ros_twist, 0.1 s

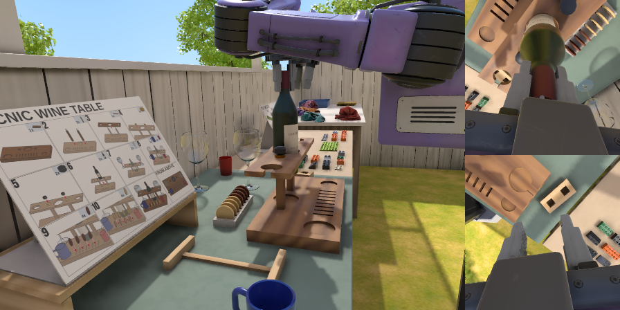R 433 -296 1124, 11 18 -98, 86 -51 0, 44. L 398 -45 1128, -1 0 -100, 76 66 0, 29. Base. Camera 68 790 1153, 51 -83 -24, -86 -51 -5

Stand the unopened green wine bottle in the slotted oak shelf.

right_twist: {linear: {x: 0.000, y: 0.000, z: 0.000}, angular: {x: 0.00, y: 0.00, z: 0.00}}
right_gripper: {position: 0.044}
left_twist: {linear: {x: -0.001, y: 0.002, z: -0.157}, angular: {x: 0.00, y: 0.00, z: 0.00}}
left_gripper: {position: 0.019}
cmd_vel: {linear: {x: 0.000, y: 0.000}, angular: {z: 0.00}}
